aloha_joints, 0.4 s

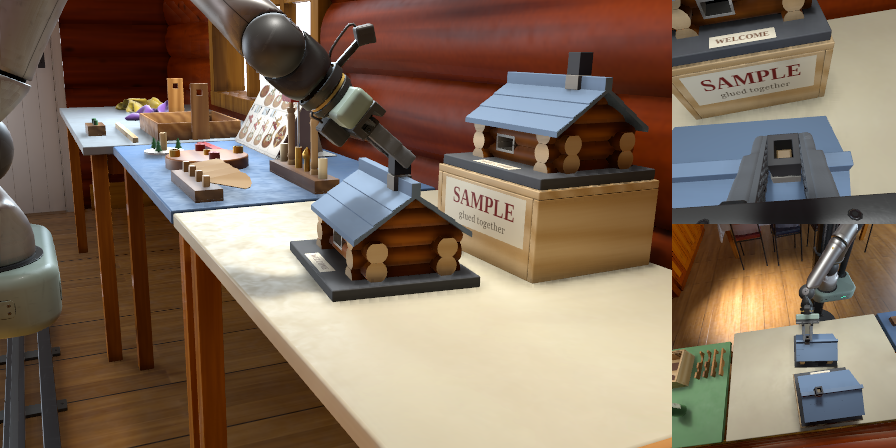R joints -7 23 -49 115 -84 -35 -104, 575 -266 174, 76 -10 -64, -13 -99 1, 23. Torso joints 386. Base. Camera 116 -1075 317, 40 88 -25, 91 -41 1
[-0.124, 0.408, -0.854, 2.010, -1.472, -0.617, -1.817, 0.21, 0.386, 0.000, 0.000, 0.000]

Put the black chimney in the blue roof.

[-0.121, 0.413, -0.851, 2.013, -1.458, -0.618, -1.829, 0.34, 0.386, 0.000, 0.000, 0.000]
